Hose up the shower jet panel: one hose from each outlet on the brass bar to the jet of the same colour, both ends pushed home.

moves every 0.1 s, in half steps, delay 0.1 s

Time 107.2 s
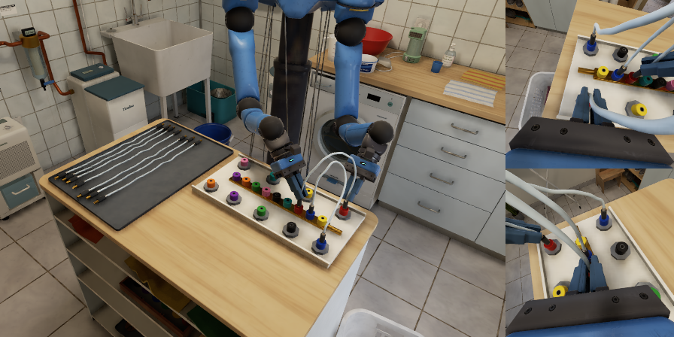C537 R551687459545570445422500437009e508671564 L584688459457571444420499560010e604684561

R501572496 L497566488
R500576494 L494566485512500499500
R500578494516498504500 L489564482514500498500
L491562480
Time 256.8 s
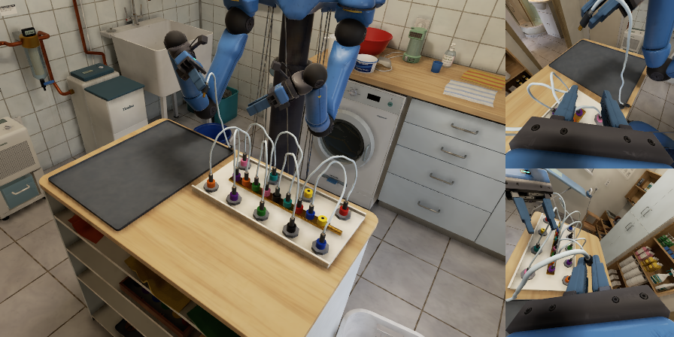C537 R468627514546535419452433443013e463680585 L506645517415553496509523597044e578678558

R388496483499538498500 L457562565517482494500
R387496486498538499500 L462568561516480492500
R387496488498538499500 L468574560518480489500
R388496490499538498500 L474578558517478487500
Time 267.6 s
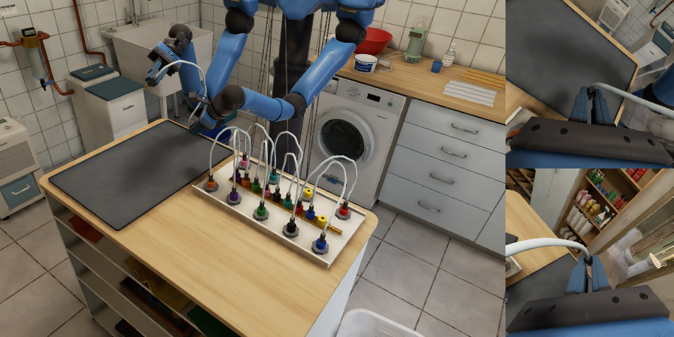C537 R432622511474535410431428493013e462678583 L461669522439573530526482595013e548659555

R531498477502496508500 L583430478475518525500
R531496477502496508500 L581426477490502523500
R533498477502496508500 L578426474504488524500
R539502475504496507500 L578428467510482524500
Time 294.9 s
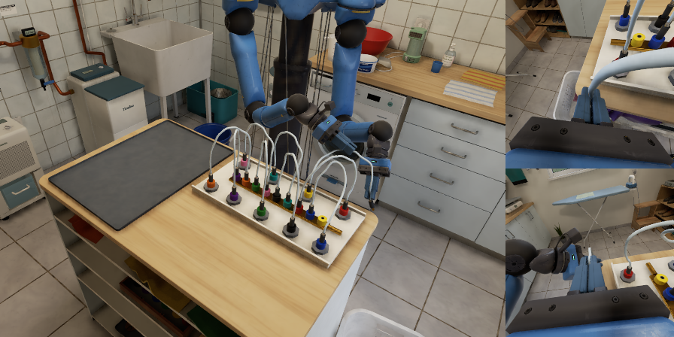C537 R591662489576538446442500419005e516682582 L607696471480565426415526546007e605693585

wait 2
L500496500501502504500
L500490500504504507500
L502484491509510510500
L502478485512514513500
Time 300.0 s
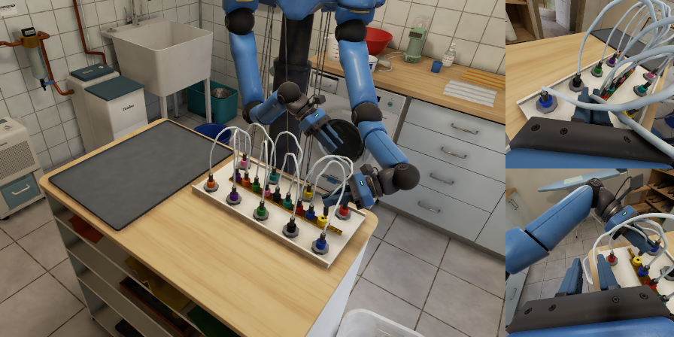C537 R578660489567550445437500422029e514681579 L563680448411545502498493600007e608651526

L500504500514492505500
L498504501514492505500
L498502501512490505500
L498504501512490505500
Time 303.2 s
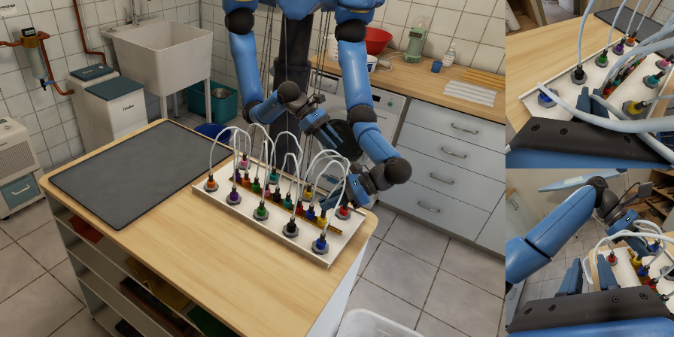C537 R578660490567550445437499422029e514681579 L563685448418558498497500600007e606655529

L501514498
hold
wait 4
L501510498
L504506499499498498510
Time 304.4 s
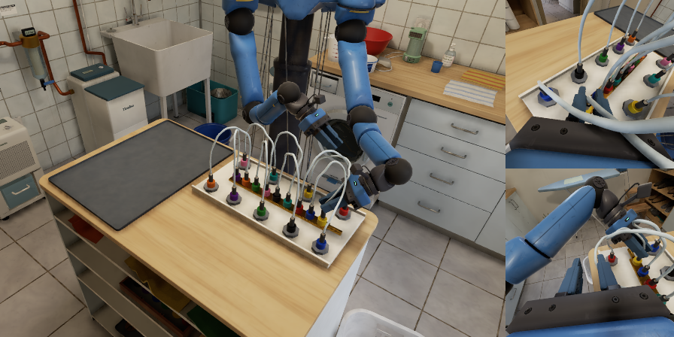C537 R578660489567550445437500422029e514681579 L563686448419558498497500600017e606656529

hold
hold
hold
hold
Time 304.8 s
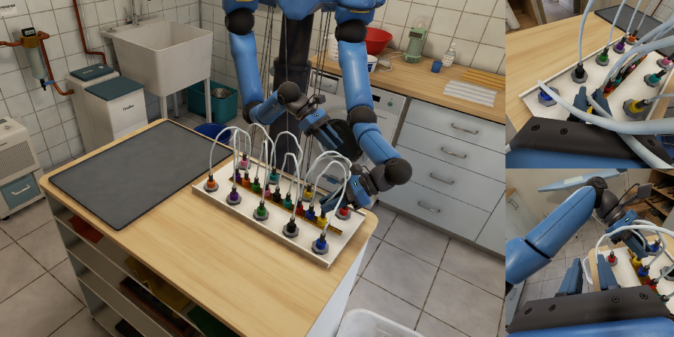C537 R578660489567550445437500422029e514681579 L563686448419558498497500600015e606656529

L502500499
L504502501500498500493
hold
hold
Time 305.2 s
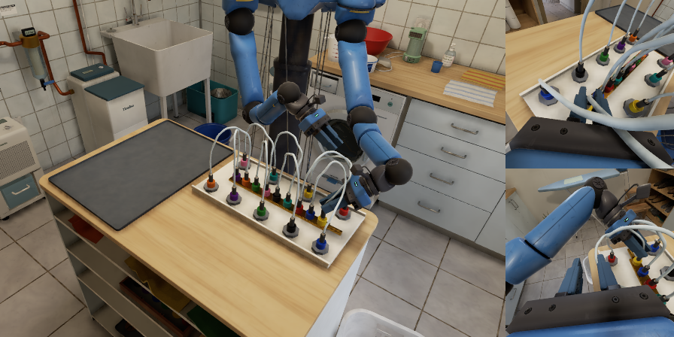C537 R578660489567550445437500422029e514681579 L564686448419558497496500600015e606656529

hold
hold
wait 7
L499510498
L499518498502500499500
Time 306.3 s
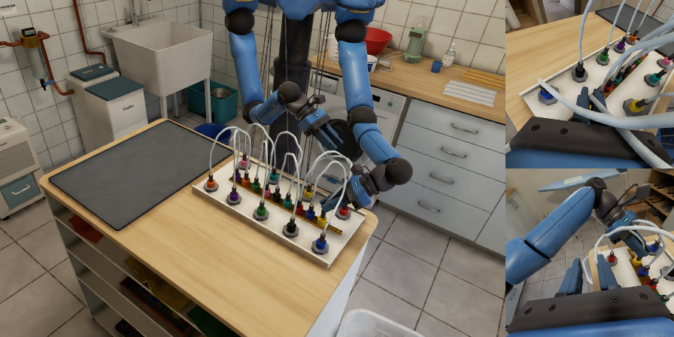C537 R578660489567550445437500422029e514681579 L564686448419558497496500600009e606656529

L500528500504500499500
L501536502506500498500
L501536502
hold
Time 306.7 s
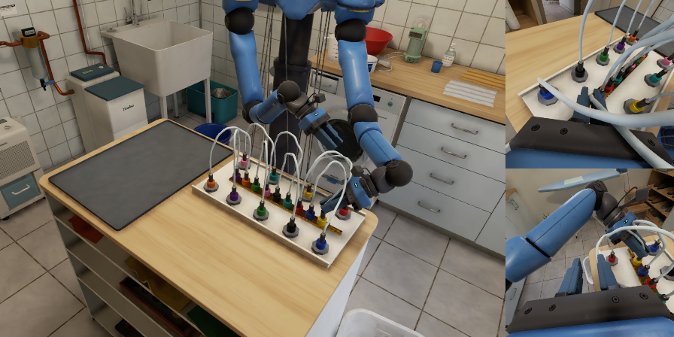C537 R578660490567550445437499422029e514680579 L564687448418557498497499600009e606654528

hold
L498544501507500494500
L498552501
L501556502507500494500
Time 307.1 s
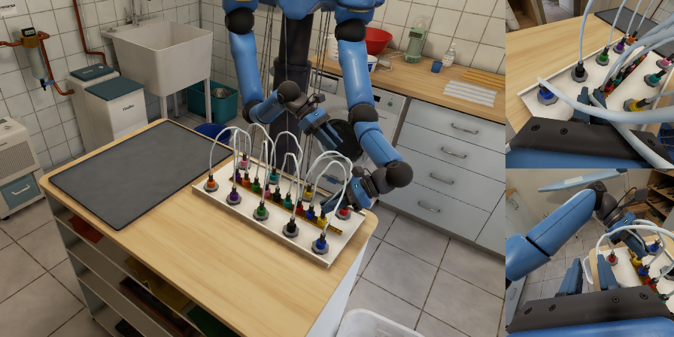C537 R578660490567550445437499422029e514681579 L564687448418557498497498600009e607653528

L498554500509500496500
L496556501
L495556503
L494546502504500491500
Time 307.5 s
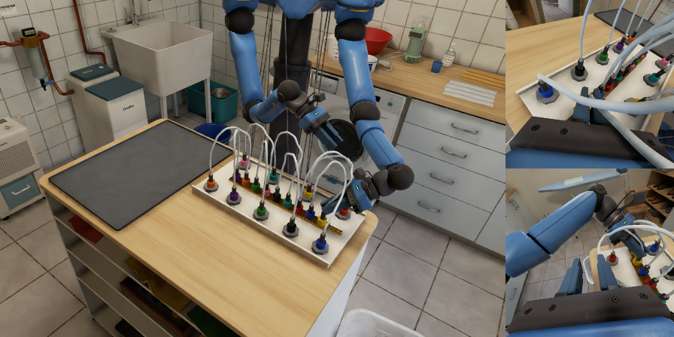C537 R578659491567550445437499422029e514681579 L564688448417555499497497600009e607651526

L496534501502500491500
L496522501
L496514501500500494500
L496512501
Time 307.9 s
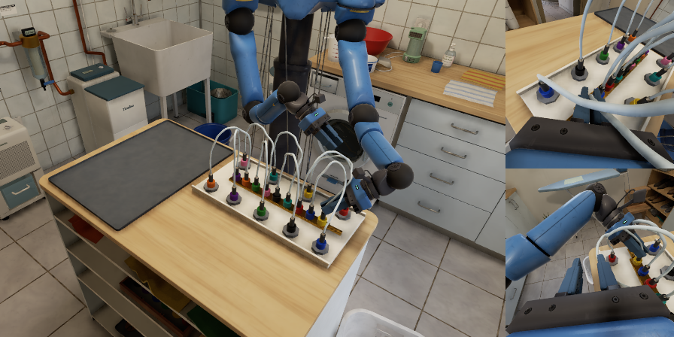C537 R578660490567550445437499422029e514681579 L564688448417556498497498600009e607654528

hold
hold
hold
L496506499499500496512
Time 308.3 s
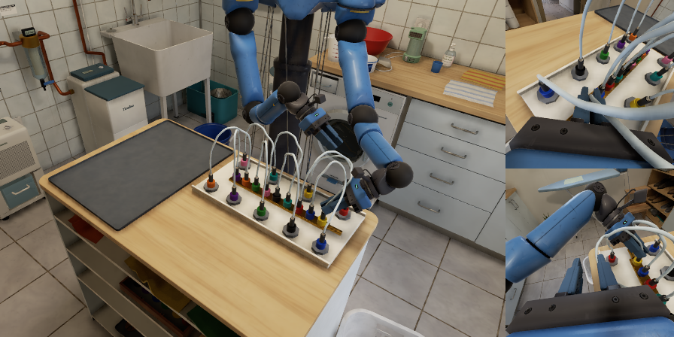C537 R578660489567550445437499422029e514681579 L564688448418558498497499600009e607655528

L500500500
R497498505 L518494499499498498500
R495492514 L541490500500498500509
R494482526 L562486500499496498500
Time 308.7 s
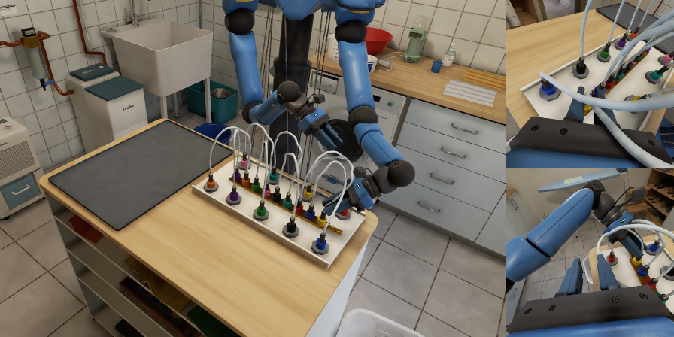C537 R577660490567550445437500422029e514681579 L567687448419559497496499600023e607656529

R493474537500500500511 L576482499499492496511
R489470544 L583478495500486492500
R487468547500500500525 L586474488501484487520
R487468547 L578458482502482485500
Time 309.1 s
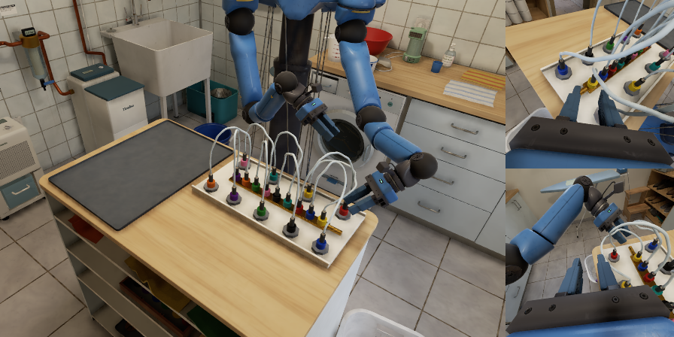C537 R575654498567550445437499423029e514682581 L584683447422562491488500599041e614656530

R486470543500500500540 L567440479504482483521
R488476534 L550430477504486483500
R492482525 L534426479504490483500
R496488516 L521438484503494487500
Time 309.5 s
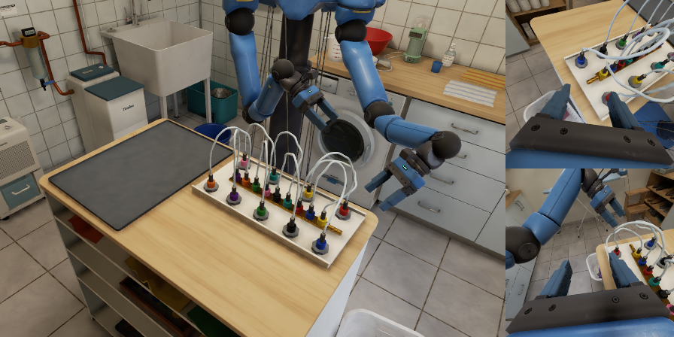C537 R573648506567550445437499423069e514683582 L597672442431571484477500597070e619650527

R498494509 L510456489502496493500
L505478495
hold
hold
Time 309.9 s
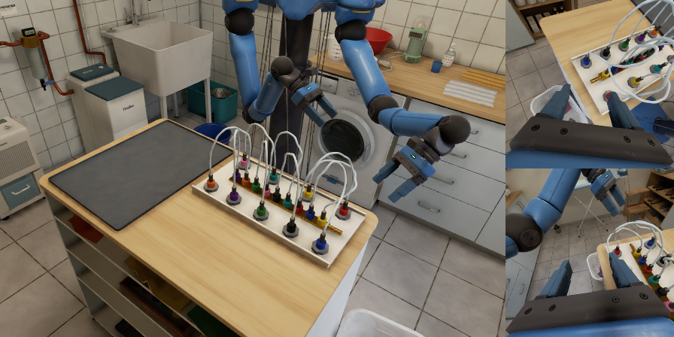C537 R572646509567550445437500423069e514683582 L600662440437576483473499596070e620643524

hold
hold
hold
hold
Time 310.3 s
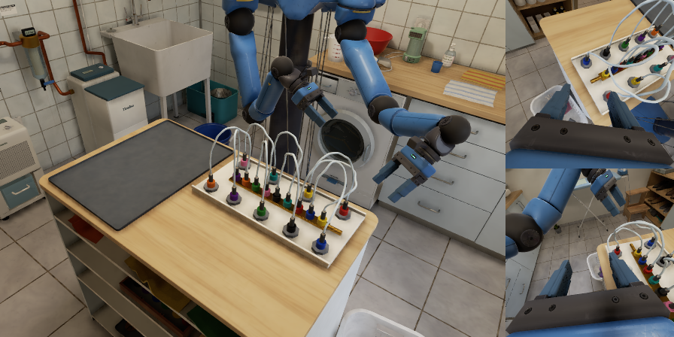C537 R572646509567550445437500423069e514683582 L600662440437575483473499596070e620643524

hold
hold
hold
hold
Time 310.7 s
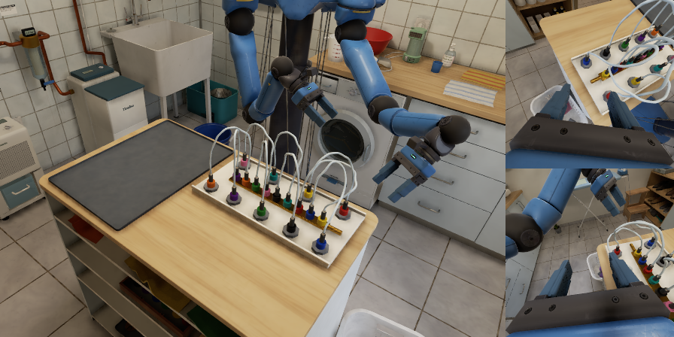C537 R572646508567550445437500423069e514683582 L600662440437575483473499596070e620643524

done
